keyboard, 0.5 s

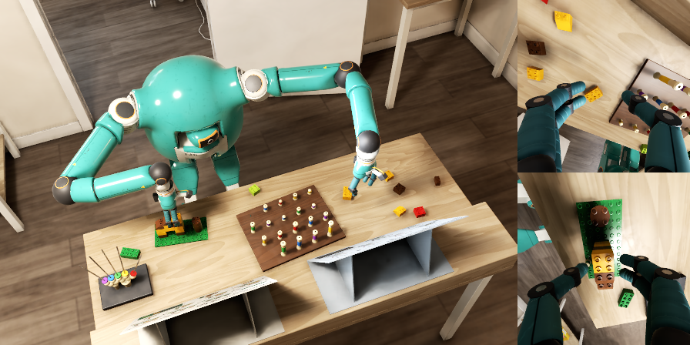R -387 1488 966, -1 100 -3, 11 -2 -99, 45, tips 0 -31 145, 12 31 146, -12 31 146. L 264 1453 1036, 0 100 -1, -72 0 -70, 52, tips 0 35 146, 12 -34 147, -12 -34 147. Base. Camera 2362, -5 79 61, 100 6 0

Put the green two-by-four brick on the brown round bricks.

R> a43 r21 s22 i1 q19 z39 thumb 0 -16 0 index 0 15 0 middle 0 15 0
